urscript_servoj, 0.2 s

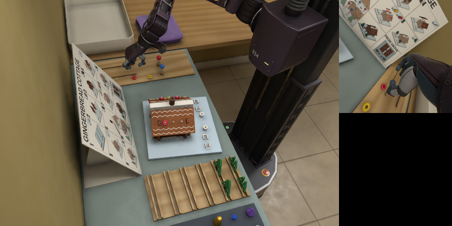R joints 111 62 -124 112 56 -59 67, 515 -281 950, -3 -9 -99, 99 -12 -2, 16, tips 14 19 91, 14 60 91, 6 36 63, -9 34 56, -18 33 50. Torso joints 652. Base. Camera 860 510 1750, -35 -51 -79, -86 50 5
servoj([1.9348, 1.0854, -2.1567, 1.9555, 0.9859, -1.0350, 1.1733])
rq_move(203)
set_thumb([0.014, 0.019, 0.091])
set_index([0.014, 0.060, 0.091])
set_middle([0.006, 0.036, 0.063])
set_ring([-0.009, 0.034, 0.056])
set_little([-0.018, 0.033, 0.050])
set_torso([0.652])
set_base([0.000, 0.000, 0.0000])

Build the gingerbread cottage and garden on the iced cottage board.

servoj([1.8228, 1.1515, -2.1618, 1.9183, 0.8680, -0.9376, 1.2774])
rq_move(202)
set_base([0.000, 0.000, 0.0004])
